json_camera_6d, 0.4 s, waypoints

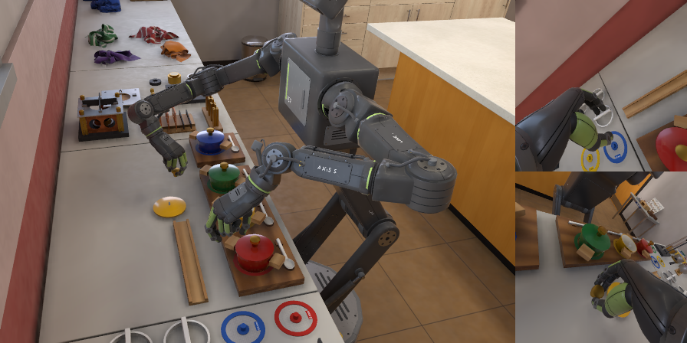R -276 -5 1527, -4 83 56, 89 28 -35, 19, tips 15 30 124, 24 65 125, 6 62 125, -10 43 56, -22 41 51. L -63 140 1049, -4 83 56, 95 -14 27, 42, tips 15 -18 124, 24 -75 125, 6 -76 125, -10 -40 66, -21 -39 60. Base. Camera 936, 4 -83 -56
{"right": {"position": [-0.276, -0.005, 1.527], "rotation": [0.450, -0.488, 0.748, 0.892, 0.280, -0.354], "gripper": 0.019, "thumb": [0.015, 0.030, 0.124], "index": [0.024, 0.065, 0.125], "middle": [0.006, 0.062, 0.125], "ring": [-0.010, 0.043, 0.056], "little": [-0.022, 0.041, 0.051]}, "left": {"position": [-0.063, 0.140, 1.049], "rotation": [-0.304, -0.543, 0.783, 0.952, -0.143, 0.271], "gripper": 0.042, "thumb": [0.015, -0.018, 0.124], "index": [0.024, -0.075, 0.125], "middle": [0.006, -0.076, 0.125], "ring": [-0.010, -0.040, 0.066], "little": [-0.021, -0.039, 0.060]}, "base": [0.000, 0.000, 0.000]}

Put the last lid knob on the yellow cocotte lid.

{"right": {"position": [-0.264, 0.045, 1.437], "rotation": [0.154, -0.553, 0.819, 0.987, 0.119, -0.106], "gripper": 0.004, "thumb": [0.017, 0.055, 0.115], "index": [0.022, 0.051, 0.121], "middle": [0.006, 0.051, 0.121], "ring": [-0.011, 0.042, 0.056], "little": [-0.022, 0.041, 0.051]}, "left": {"position": [-0.063, 0.140, 1.049], "rotation": [-0.305, -0.543, 0.783, 0.952, -0.143, 0.271], "gripper": 0.042, "thumb": [0.015, -0.018, 0.124], "index": [0.024, -0.076, 0.125], "middle": [0.006, -0.076, 0.125], "ring": [-0.010, -0.040, 0.066], "little": [-0.021, -0.039, 0.059]}, "base": [0.000, 0.000, 0.000]}
